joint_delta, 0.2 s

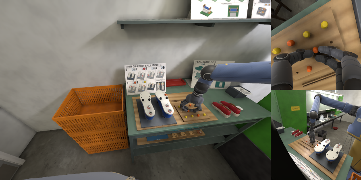R joints 109 36 -123 108 -65 8 71, 737 -205 26, 0 0 -100, 3 100 0, 8, tips 0 -18 158, 15 16 160, -15 9 160. Torso joints 662. Base. Camera 136 26 639, 72 29 -64, 37 -93 -1

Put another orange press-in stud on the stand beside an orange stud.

R500500500501500500500498t500502500i500497500m500501500 B500500500
